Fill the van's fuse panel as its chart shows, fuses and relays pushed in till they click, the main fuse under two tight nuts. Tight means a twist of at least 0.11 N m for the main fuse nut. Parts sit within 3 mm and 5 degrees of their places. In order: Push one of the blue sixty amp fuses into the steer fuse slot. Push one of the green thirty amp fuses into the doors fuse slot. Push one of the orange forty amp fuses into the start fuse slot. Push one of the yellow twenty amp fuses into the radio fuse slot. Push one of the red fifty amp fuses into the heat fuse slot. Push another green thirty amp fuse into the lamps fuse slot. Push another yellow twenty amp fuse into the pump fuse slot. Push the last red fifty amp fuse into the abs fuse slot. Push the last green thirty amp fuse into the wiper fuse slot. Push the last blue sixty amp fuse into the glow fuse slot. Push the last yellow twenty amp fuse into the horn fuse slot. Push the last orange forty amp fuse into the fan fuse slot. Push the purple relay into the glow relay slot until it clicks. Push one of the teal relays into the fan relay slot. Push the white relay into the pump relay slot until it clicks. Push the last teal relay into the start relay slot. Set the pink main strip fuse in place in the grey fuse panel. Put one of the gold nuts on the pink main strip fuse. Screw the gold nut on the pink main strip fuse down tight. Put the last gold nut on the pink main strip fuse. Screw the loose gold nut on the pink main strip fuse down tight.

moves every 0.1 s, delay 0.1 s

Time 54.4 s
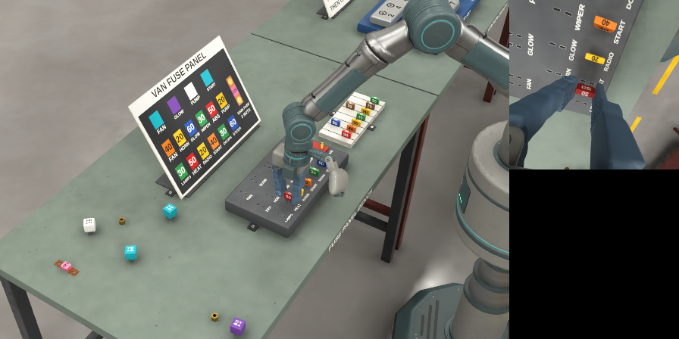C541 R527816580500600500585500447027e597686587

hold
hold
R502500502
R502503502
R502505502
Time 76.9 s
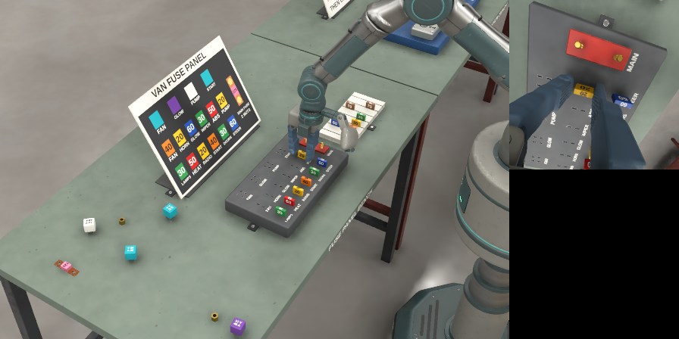C541 R539821628500600500585500447033e600684613

R506476503
R520472515
R536477530
R547486542
R551494546
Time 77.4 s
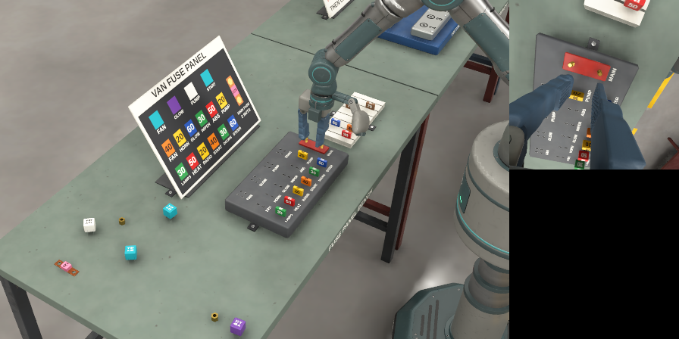C541 R550810638500600500585500447033e611673618

R553499547
R552502546
R543512538
R531523528
R517526515
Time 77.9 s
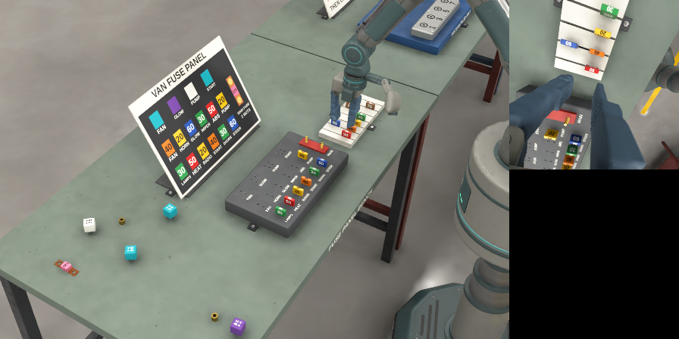C541 R572813657499600499585500447033e620670628

R507522505
R502511500
hold
hold
R501499499
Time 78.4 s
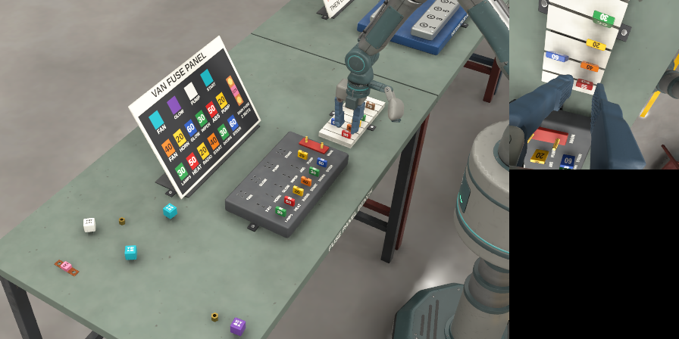C541 R574821660500600500585500447033e617674633

hold
hold
hold
R500499498
hold
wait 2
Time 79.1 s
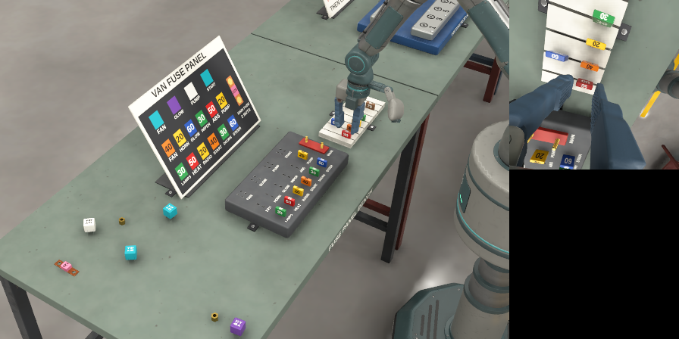C541 R574821660500600500585500447033e617675633

R500501499
R499505500
R500512500
R501516499
R501513499
R500507499500500500466
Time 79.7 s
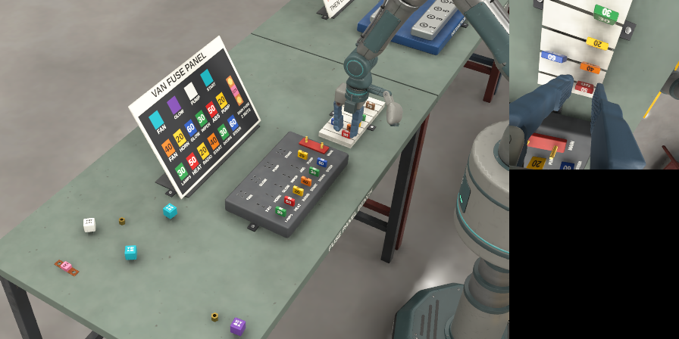C541 R574826660500600500585500447033e614678635

hold
hold
hold
hold
hold
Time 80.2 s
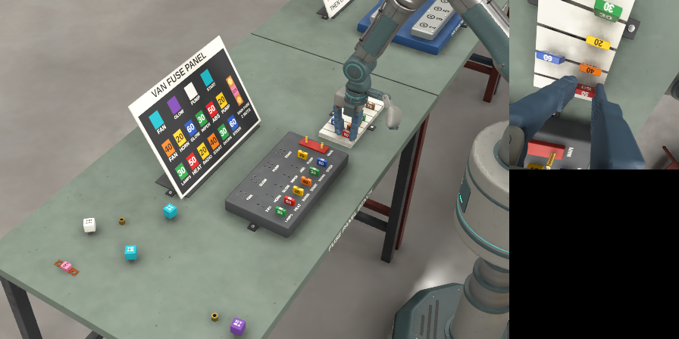C541 R574827660500600500585500447027e613679635

R501497499
R501488499
R500476498
R496460495
R491452488
